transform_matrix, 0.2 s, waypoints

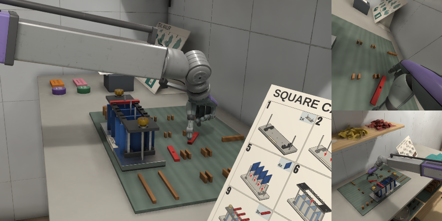R 878 53 842, -2 -2 -100, 71 70 -3, 62, tips 15 -8 122, 16 102 119, 7 36 86, -9 32 78, -18 32 70. Base. Camera 343 -800 1229, 43 84 -32, 90 -44 4
matrix: -0.704 0.710 -0.019 0.878 0.711 0.703 -0.022 0.053 -0.003 -0.029 -1.000 0.842; gripper: 0.062; thumb: 0.015 -0.008 0.122; index: 0.016 0.102 0.119; middle: 0.007 0.036 0.086; ring: -0.009 0.032 0.078; little: -0.018 0.032 0.070
base: 0.000 0.000 0.000

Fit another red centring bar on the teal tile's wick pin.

matrix: -0.705 0.709 -0.019 0.876 0.709 0.704 -0.022 0.054 -0.002 -0.029 -1.000 0.825; ring: -0.009 0.032 0.077; little: -0.018 0.033 0.070
